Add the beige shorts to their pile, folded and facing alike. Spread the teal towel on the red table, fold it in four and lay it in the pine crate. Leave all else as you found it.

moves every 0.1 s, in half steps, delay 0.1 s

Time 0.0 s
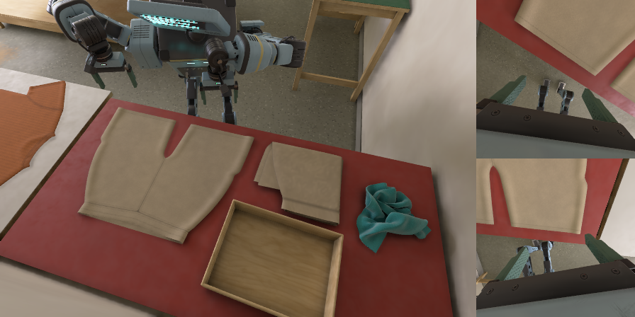C558 R384664431499600500400499494110e336620490 L479679426499600500400499493110e547645456

hold
B500501499
B501503497
B502506494
B503509490
B504512486
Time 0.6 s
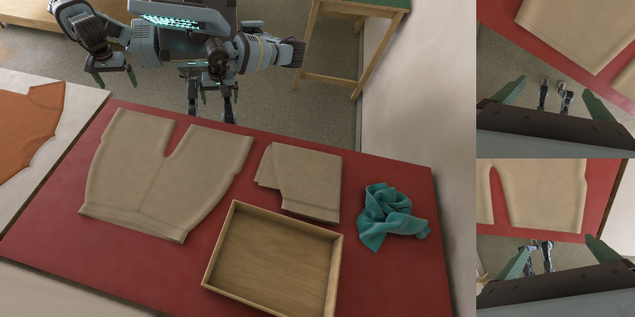C558 R384664432499600500400499495110e337620492 L479679425499600500400499494110e547645453

B505515483
B506517481
B507520478
B508523475
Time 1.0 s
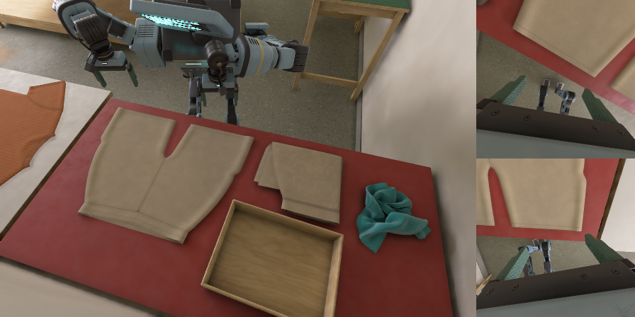C558 R385664433499600500400499501110e341620496 L480679422499600500400499499110e549645446

B509525472
B510527469
B511529467
B512531465
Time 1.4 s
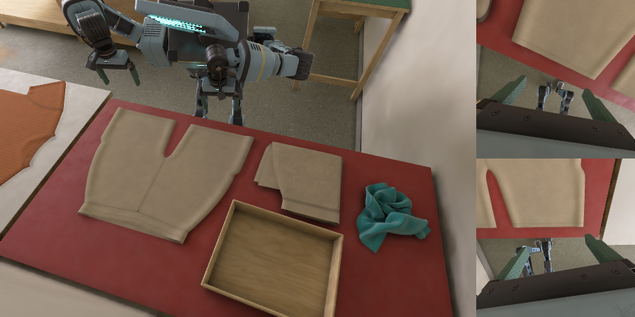C558 R386664436500600500400500509110e349620503 L480679417499600500400499508110e551645434

B512533463
B513535461
B513536459
B514537458
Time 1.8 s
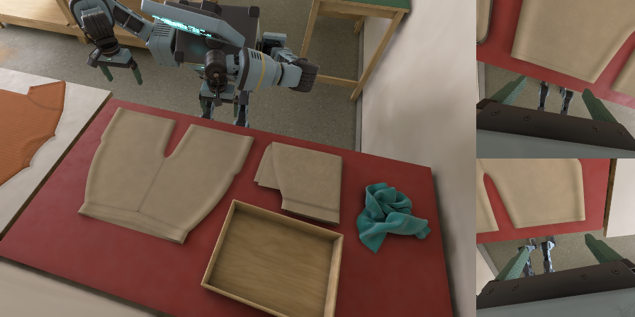C558 R389664439500600500402500521110e359620510 L479679409499600500402499519110e552645418

B514538457
B515538457
B515539456
B515539456
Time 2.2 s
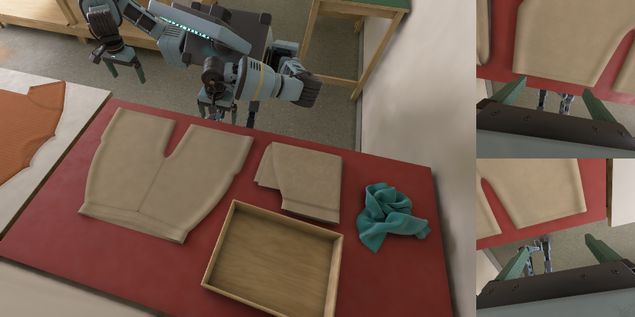C558 R392664442500600500406499533110e372620516 L478679401499600500405499532110e551645400

B515539455
B515539456
B514539456
B514539457
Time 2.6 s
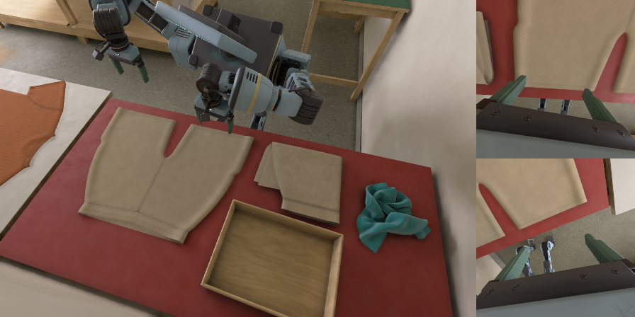C558 R395664445500600500411500545110e386620521 L475679393499600500410499544110e548645382

B514538458
B514536459
B513535460
B512534462
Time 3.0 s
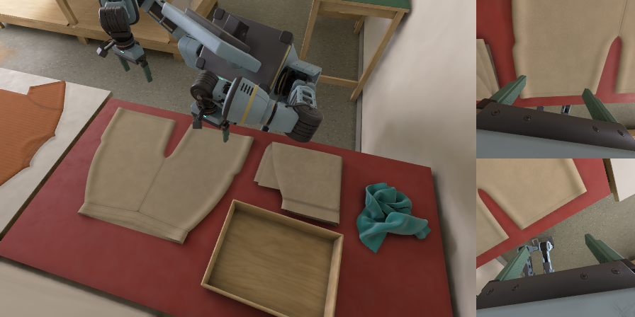C558 R399664447500600501417499556110e399620524 L472679385499600500417499555110e542645366

B512532464
B511530466
B510528468
B509526470
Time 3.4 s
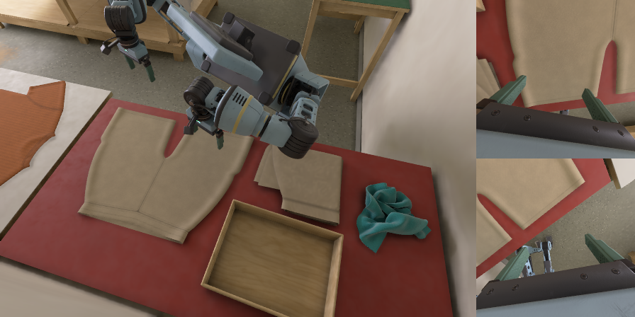C558 R403664449500600501424499565110e410620525 L468679379499600500423499564110e537645353

B509524473
B508521476
B507519479
B505516482
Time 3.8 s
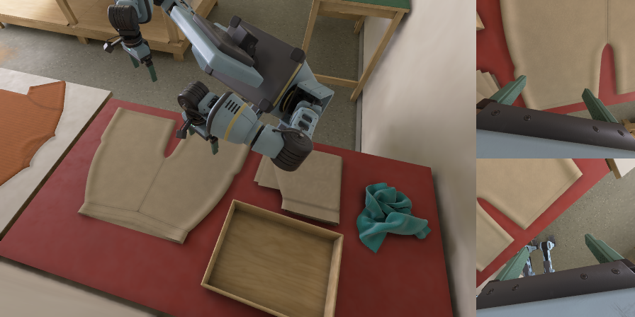C558 R405664450500600501429499571110e418620525 L465679375499600500428499570110e531645344

B504513485
B504510489
B503508492
B502505495
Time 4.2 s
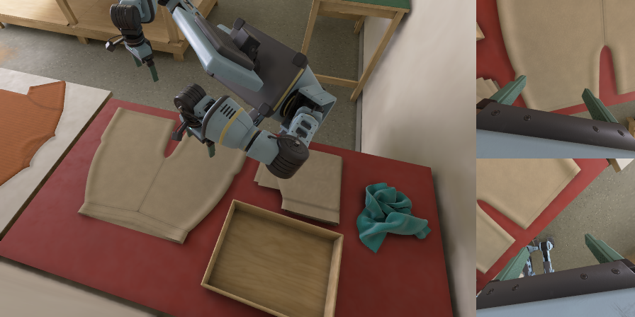C558 R407664450500600501432499573110e422620525 L463679373499600500431499573110e529645340

hold
hold
L499500497500500500495
L495500478497494503500
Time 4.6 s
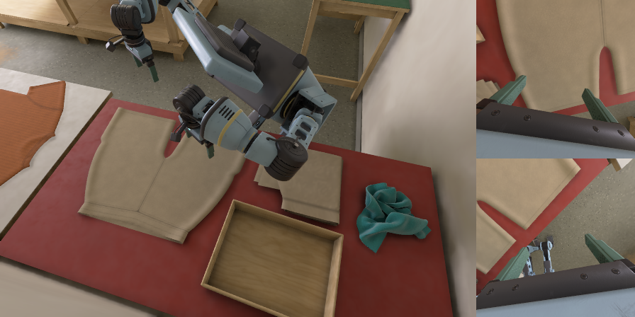C558 R407664450500600501433499574110e423620525 L463679373499600500432499573110e528645339

L491502456494488504491
L487502441491484505500
L483506431489480506491
L482508424486478507500
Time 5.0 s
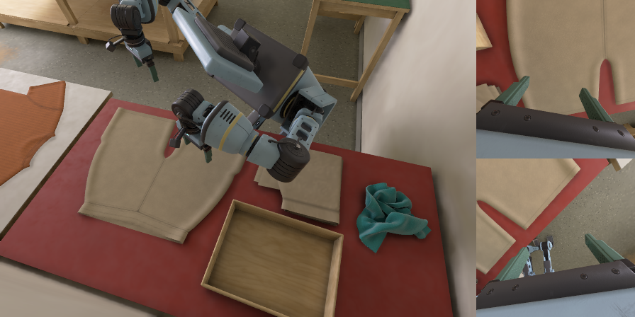C558 R407664450500600501433499574110e423620525 L461679363497600495425501566092e530646338

L482510417485476509490
L481514415485474509500e511502494
L480516414484474510490e509502495
L477518415482472510500e503504497
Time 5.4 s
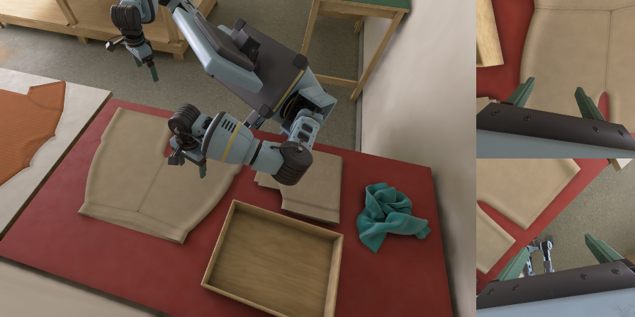C558 R407664450500600501433499574110e423620525 L457682345493598484414502551073e533647336

L478522418482472510491
L479524420482472510500
L479524425484474510493
L478528431486484507500
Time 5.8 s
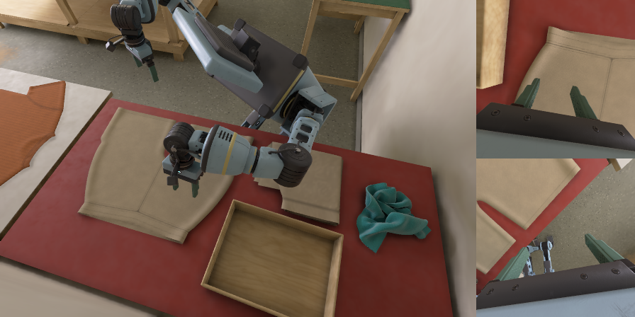C558 R407664450500600501433499574110e423620525 L453686327491595470405501532054e531650336

L480534436489494504494
L483538444490500502500
L486538452492502503497
L489534462492502503500e497512497
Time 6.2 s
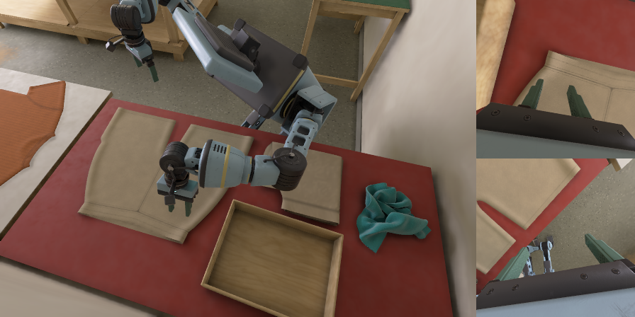C558 R407664450500600501433499574110e423620525 L449694314490592462404501527044e530655335

L492530470495500502500
L494516484497500503500
L498506495
hold
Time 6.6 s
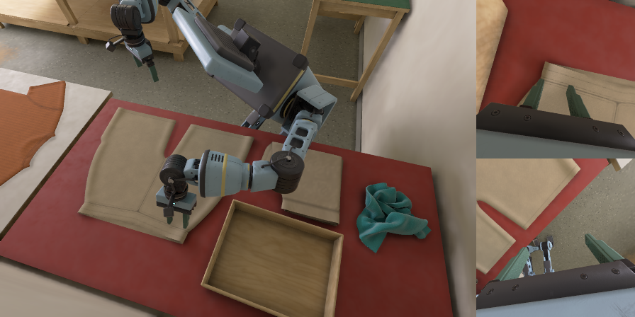C558 R407664450500600501433499574110e423620525 L447699309489591459404500527044e529656334

hold
R500498500 L500502500
R502490501e506488501 Le499496502
R502480501e508474501 L500502500e498490504
R502472501e510464502 Le498484504
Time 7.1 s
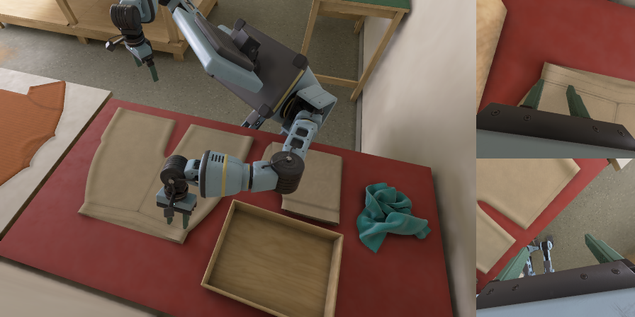C558 R407662450500600501433499574110e424618525 L447699309488591459404500527044e530655334

R500468500e508462501 Le500482504
R500466500e509460500 Le499480506
R498464499e509458500 Le499478506
R498466499e506460501 Le499480506
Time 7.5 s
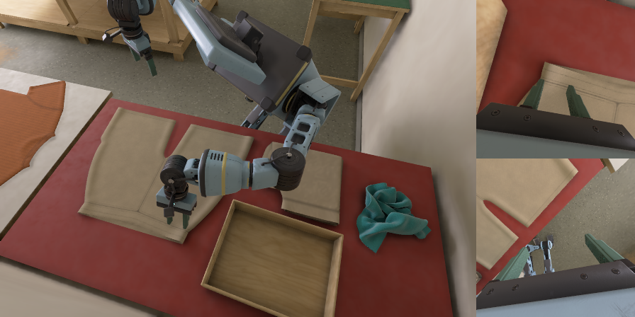C558 R407655450500600501433499574110e426609525 L447699309489591459404500527044e530651335

R498472499e504466500 L500500500e500482504
R498478499e503474499 L500500500e498486504
R498486499e503484499 L500498500e499490502
Re501492498
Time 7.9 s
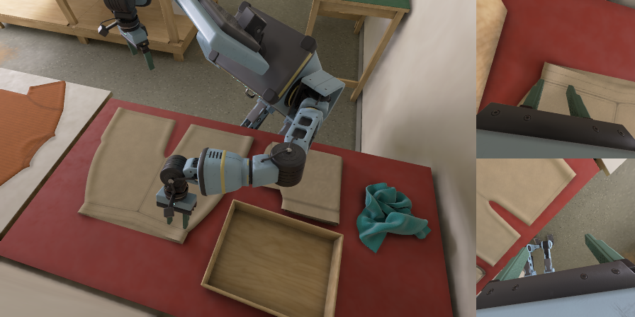C558 R407649450500600501433499574110e426603524 L447699309489591459404500527044e530648336

hold
hold
hold
L500500500
R500500500e497496501 Le499498502
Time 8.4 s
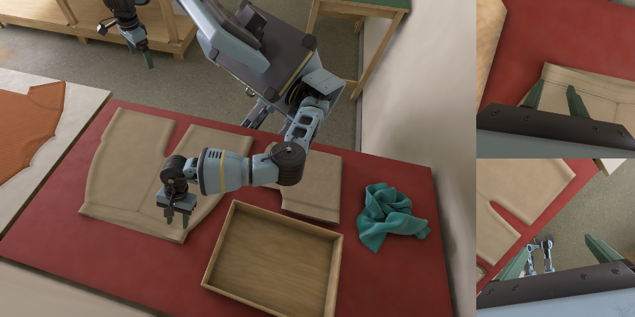C558 R407649450500600501433499574110e426603524 L447699309489591459404500527044e530647336

Re497488501 L500502500e499494502
R501502498e497482501 Le498488504
Re497478501 Le498486504
Re497474503 Le498484505
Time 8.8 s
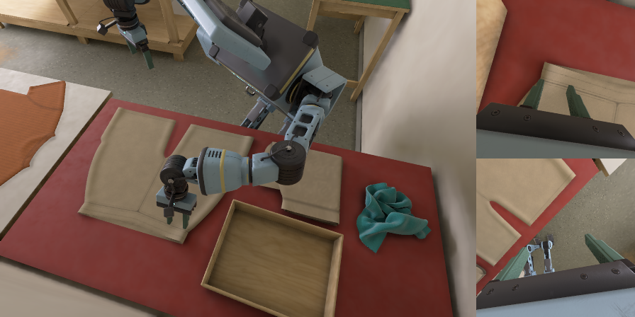C558 R407649450500600501433499574110e426599525 L447699309489591459404500527044e529645337

Re495472502 Le498482505
Re495470502 Le498480505
Re496470500 Le498480505
R500500500e496472500 Le498482505
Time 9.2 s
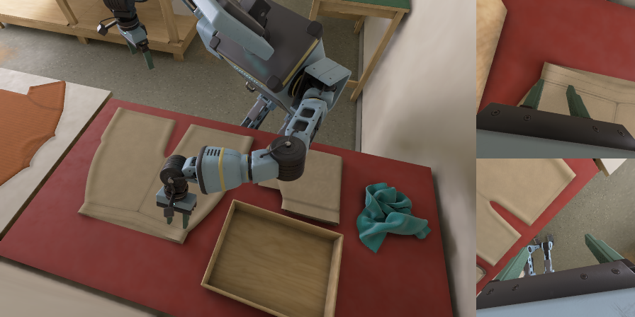C558 R407649450500600501433499574110e425593525 L447699309489591459404500527044e529641338

Re496476500 L501500503e498484505
R500498500e497478501 Le498486504
Re498484499 L500498500e498488504
Le499494502
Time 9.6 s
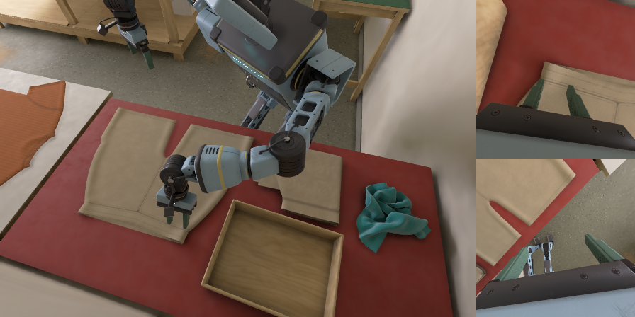C558 R407649450500600501433499574110e424588525 L447699309489591459404500527044e529638339

hold
hold
hold
hold
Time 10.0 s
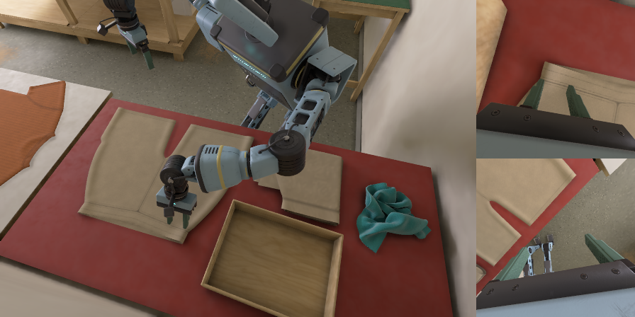C558 R407649450500600501433499574110e424588525 L447699309489591459404500527044e529638339

R499498502
R495498506500502500500
R492496512497504501500
R489496519497506501500
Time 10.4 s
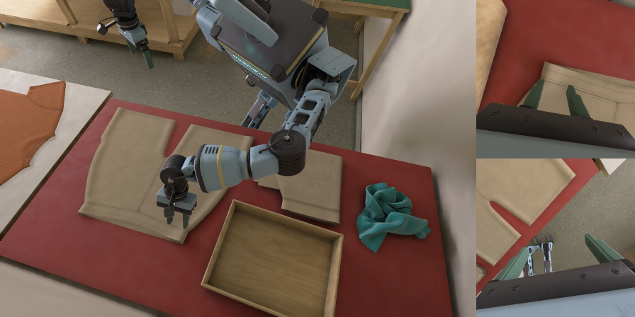C558 R406649451500600500433500574110e424589527 L447699309489591459404500527044e529638339

R487496525496508500500
R484496530496510500500e507506534
R482496536496510500500e509508539
R479496541494512499500e508514545
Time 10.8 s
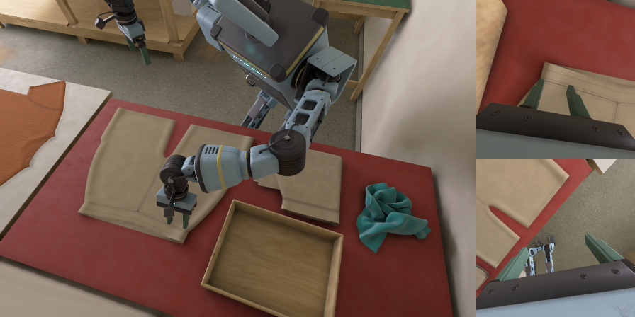C558 R403648457499600497438502578110e425590534 L447699309489591459404500527044e529637339

R479500546492514499500e507524552
R480502548490514498500e506530555
R482506549490514498500e505536557
R485512548488514497500e506542555
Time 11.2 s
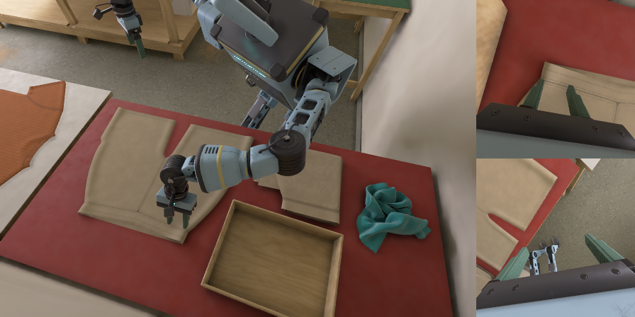C558 R399648467500600490446508584110e426597546 L447699309489591459404500527044e529637339

R488518547489512495500e506550555
R492522542488510492500e503556552
R495528535486510492500e500564548
R498534528484508491500e497572545
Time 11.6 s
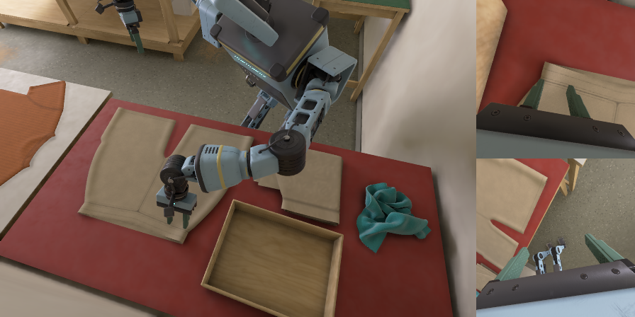C558 R396652476503598481455519587110e427609557 L447699309489591459404500527044e529637339

R503538519485506489500
R508540506485502489500
R512542492484498491500 L500502500
R516542479483494490500e483584508
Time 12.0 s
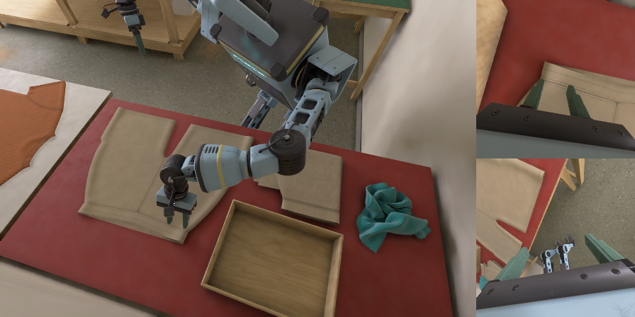C558 R397661479510595469459532585110e425627564 L447699309489591459404500527044e529637339

R520538465483490490500e475588493
R522534451482486492500
R525528439481482494500e467580472
R527522431480480495500e470564464
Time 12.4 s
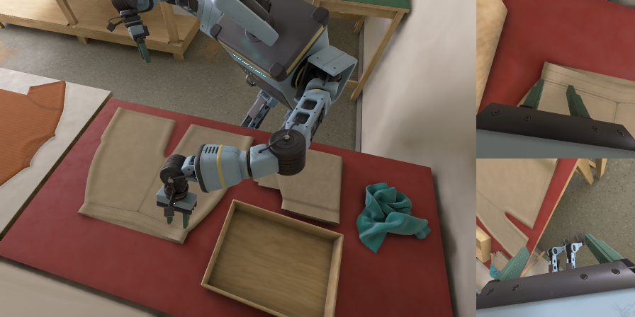C558 R402669470520589458455546576110e419646560 L447699309489591459404500527044e529637339

R531514422480478495500e466554454
R537512418483476494500e463552442
R538506416485476495500e462540434
R541504420488476497500e463528431
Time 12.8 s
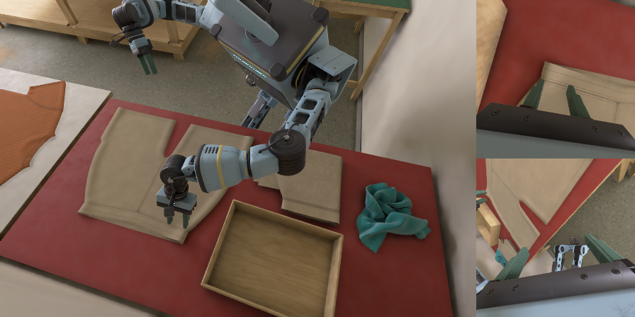C558 R409672454531581451445558561110e411657548 L447699309489591459404500527044e528637339

R544502421493474497500e464516429
R547500425495474498500e467506423
R549500430498476499500e470496425
R551502435502478501500e474488422
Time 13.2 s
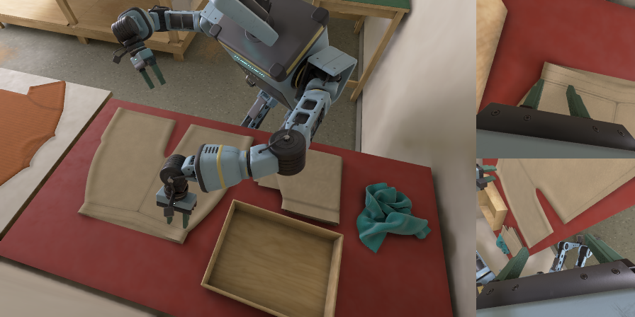C558 R419672437542578454436562546110e404658531 L447699309489591459404500527044e529638339

R551500440505478502500e475478423
R549502445506478505500e480474423
R546502453507480508500e485468427
R543502458508480510500e488460433
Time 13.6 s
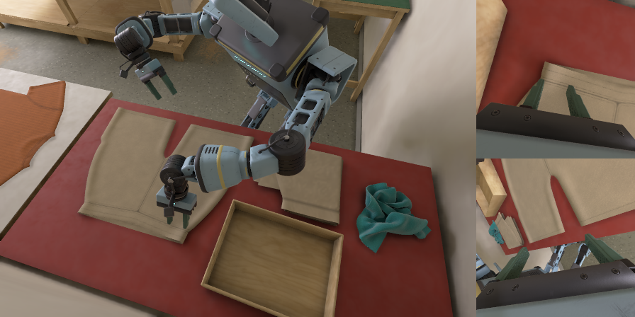C558 R430673425546581464428558538110e399653515 L447699309489591459404500527044e529637339

R540504465510482511500e492456439
R534504469510484511500e497456439
R529506474509486513500e501454445
R523506478509488515500e503452455
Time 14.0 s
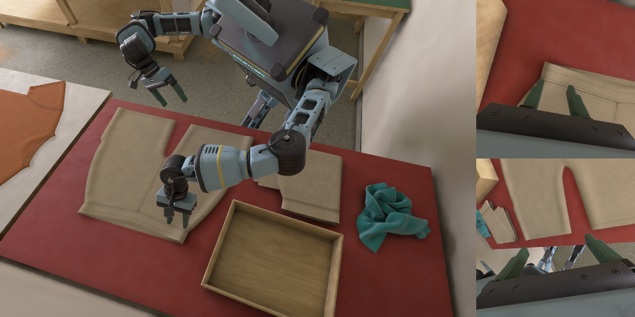C558 R438674417543587477419549531110e398643501 L447699309489591459404500527044e529638339

R519506482509490515500e505456460
R515508487509492515500e507462459
R509506489509492515500e507462466
R507504490508494512500e510464469
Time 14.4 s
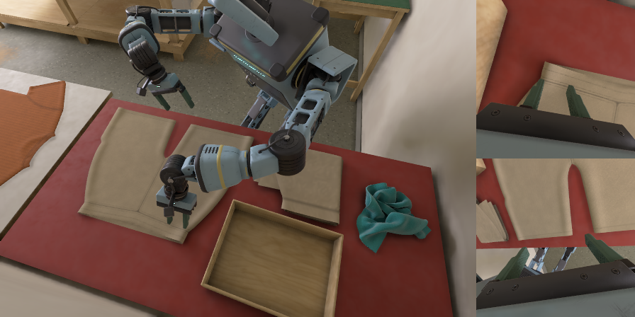C558 R442675414534593486412537528110e400634493 L447699309489591459404500527044e528637339

R505504494507496510500e510468474
R504504495507496510500e507472484
R502502496505498509500
R500500496503498508500
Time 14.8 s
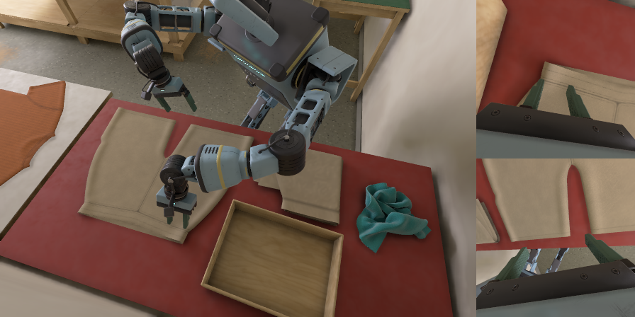C558 R443676412528596492408529527110e402629489 L447699309489591459404500527044e529638339

Re504490491
hold
R500500500500500500500
hold
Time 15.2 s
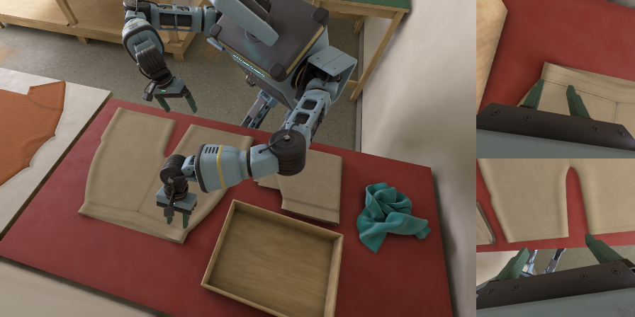C558 R443676412525597493407526526110e402627488 L447699309489591459404500527044e529637339

hold
R520502494501500503495
R539506487500500504488
R555508481502500505500
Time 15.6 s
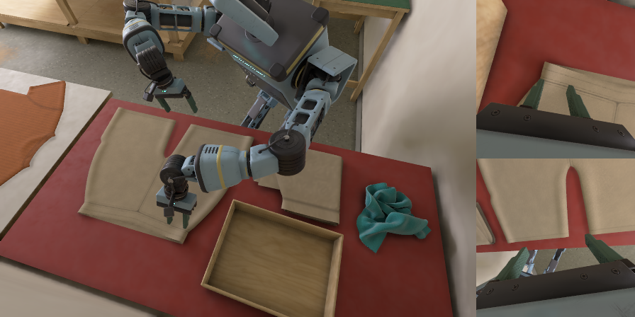C558 R445677411524597493407525526100e403627485 L447699309489591459404500527044e528637339

R563510478502500505492e521480448
R569514474503500508500e524482441
R573518474503500508490e530486434
R578522474503500508500
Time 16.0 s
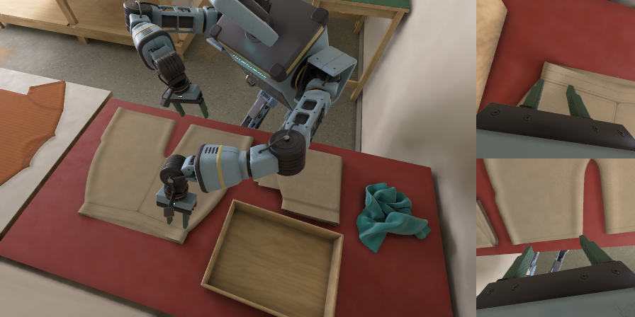C558 R459679406519598495406519527083e408623472 L447699309489591459404500527044e529637339

R578526474502500510491
R578528474502500510500
R576528473502500510490
R573530474501500507500e555496432
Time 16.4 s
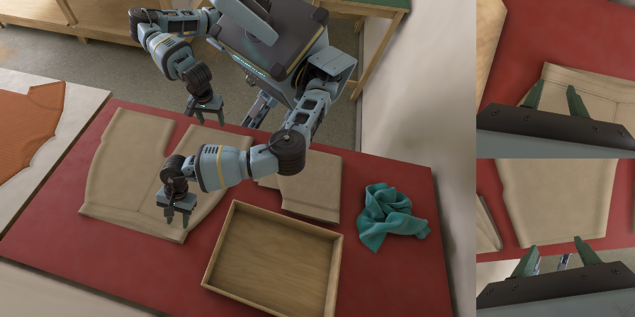C558 R476685400512599497405512527064e419622456 L447699309489591459404500527044e528637339

R570532477501500507493
R564534479503500508500
R561534481503500508494
R552534482501500507500
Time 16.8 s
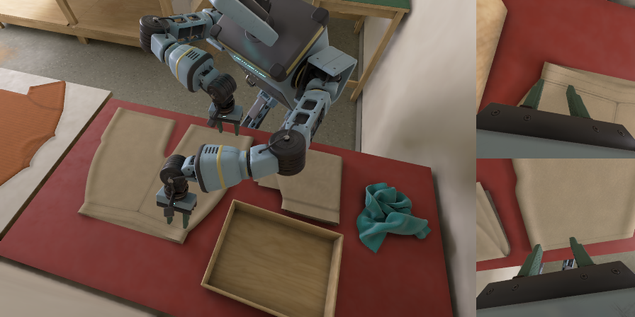C558 R491692395505600499404505527048e431623443 L447699309489591459404500527044e529638339

R544534485499500506496
R538532489500500504500
R528526491500500504500
R516514494501500503500e515514487
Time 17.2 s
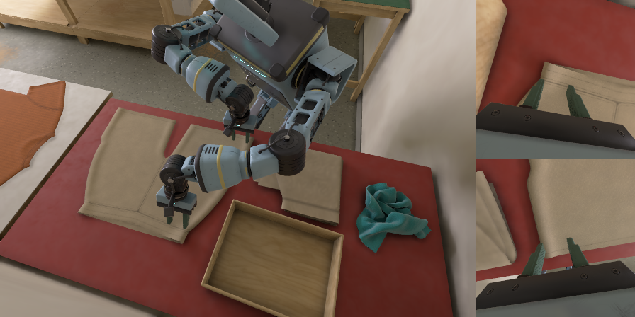C558 R500699393501600500404501527044e440626436 L447699309489591459404500527044e529638339

R505504498e502510496
hold
hold
R500508500 L500508500
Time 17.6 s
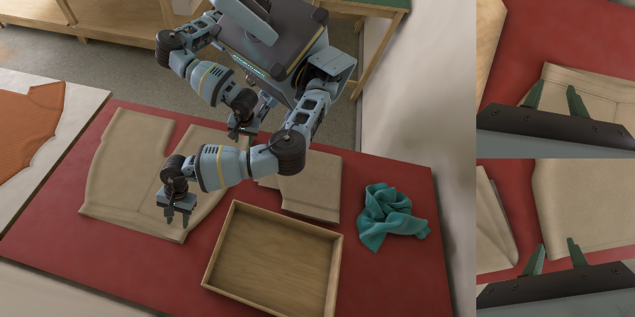C558 R501700392500600500404500527044e440627435 L447699309489591459404500527044e529637339

R497518501 L500518500
R497526501 L500528500
R497528503 L498530499
R497526503 L500528500
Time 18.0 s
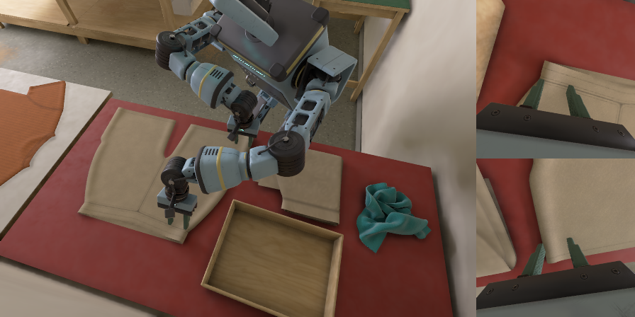C558 R501704392500600500404500527044e440630435 L447703309489591459404500527044e528640339

R497520501 L500520500
R498512499 L500512500
hold
hold
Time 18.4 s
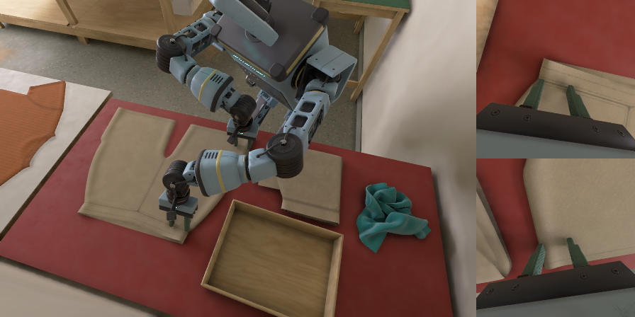C558 R500708392500600500404500527044e439632435 L447706309488590459404500527044e528642339

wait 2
R500504500 L500506500
R500506500
R500506500 L500508500
R500506500
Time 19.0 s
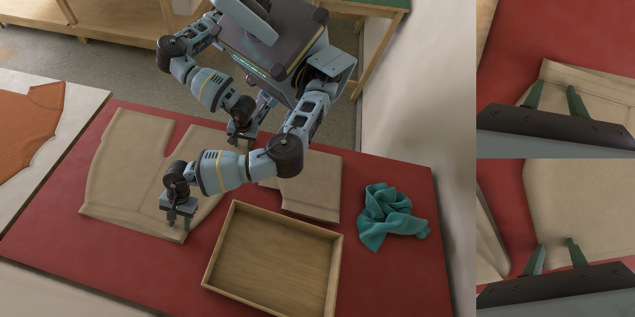C558 R500708392500600500404500527044e439632435 L447706309488590459404500527044e528642339

hold
hold
R500506500
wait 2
R498506499500500500494 L498508499503500499494
R497506501
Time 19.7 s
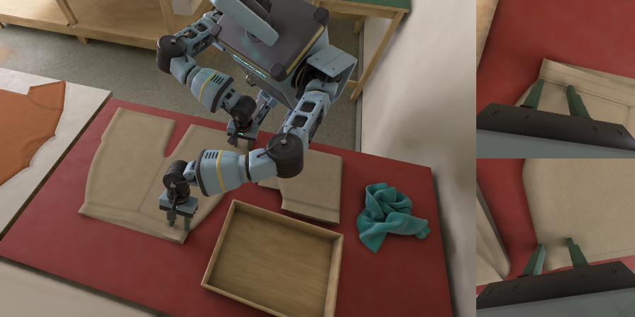C558 R500709392500600500404500527038e440632434 L447706309488591459404500527039e528642339

R497506503500500500495 L496508498501500498495
R495506502 L496508500
R495506502501500498496 L496508500500500500495
R493506501 L496508500
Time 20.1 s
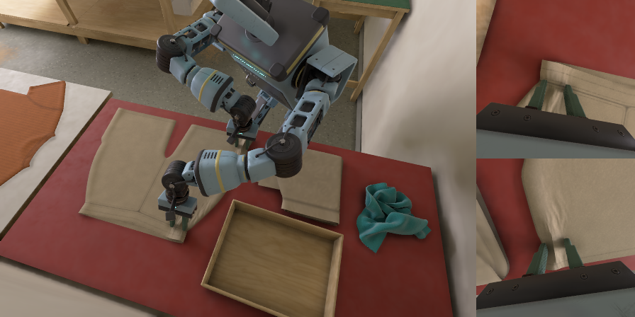C558 R499709393500600500404500527029e439632435 L446706309488591460404500527029e527642340

R495506502500500500495 L496508500500500500496
R495506502500500500500 L493508501
R495506502501500498495 L495508502501500498495
R493506501 L495508502
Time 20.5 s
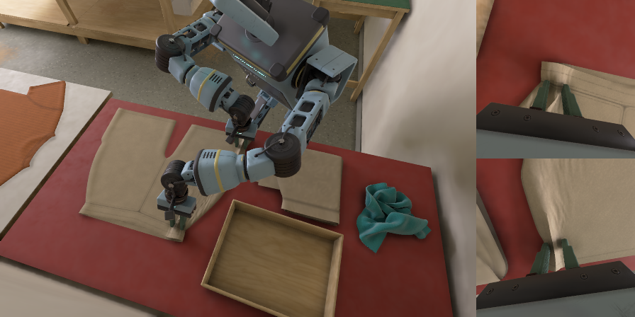C558 R499708393500600499404500527020e438632436 L445706309489591459404500527020e526642340

R493506501500500500496 L496508500500500500495
R493506501 L494508499
R495506502502500501494 L494508499500502500495
R495506502
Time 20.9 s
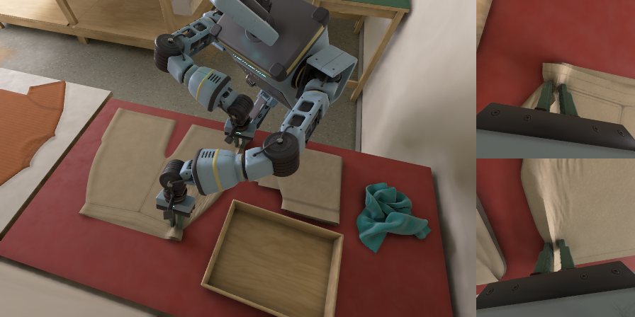C558 R498708393500600499404500527011e437632436 L444706309488591459404500527011e525642341

R492506503501500498494 L495508502500500500494
R490506502501500498494 L493508501500500500494
R492506503 L491510500
hold
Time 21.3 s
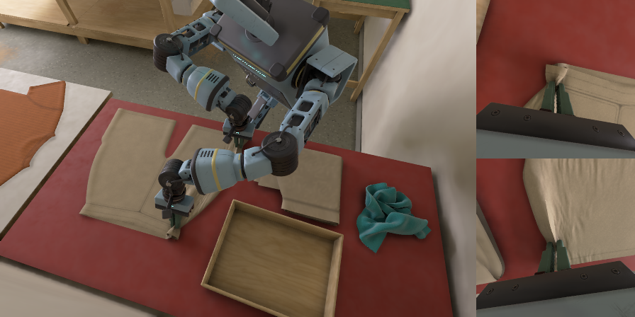C558 R497708393501600499404501527006e436632437 L443706310488590459404500527006e524643341

L497508501
hold
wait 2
R492496503 L497502501
R485482504499500497500 L496498500
